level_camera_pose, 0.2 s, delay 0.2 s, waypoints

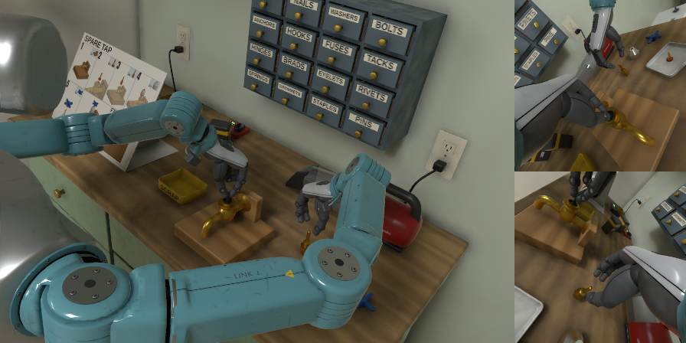R 188 620 752, 0 100 0, -47 0 88, 33, tips 15 23 124, 24 71 126, 7 71 125. L -3 574 782, 0 100 0, -92 0 -39, 0, tips 15 -41 124, 16 -57 125, 7 -44 70. Base. Camera 713, 6 55 84, 99 -11 0
R547655438500600500453500588033t500500500i500500500m500500500 L499644445500600500408500461000t500500500i500500500m500500500 B500500500

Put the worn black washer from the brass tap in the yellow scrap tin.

Rm500501499 L499637445501600500408501461001t501494498i501504498m500500498 B499500500
